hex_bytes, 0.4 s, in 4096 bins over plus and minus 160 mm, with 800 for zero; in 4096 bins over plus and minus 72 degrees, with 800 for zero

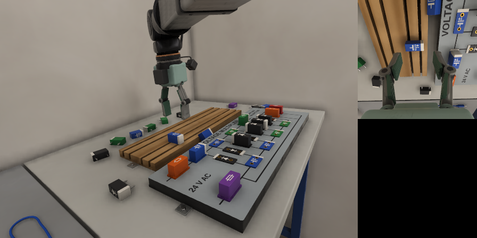R -21 148 538, 4 100 5, 77 1 -64, 57. Base. Camera 256, -3 30 95, 100 9 0

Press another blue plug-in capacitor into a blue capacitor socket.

7F57D987B7F77E6801685800800800
